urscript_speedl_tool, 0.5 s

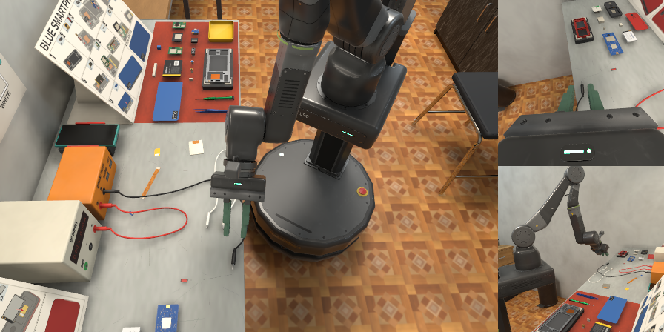R -15 664 274, -6 67 -74, -100 0 9, 25. Base. Camera 751, 2 83 55, 100 -2 0

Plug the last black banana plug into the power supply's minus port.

speedl(in_tool([-0.041, 0.001, 0.101, 0.00, 0.00, 0.00]), a=5)
rq_move(197)
set_base([0.000, 0.000, 0.000])
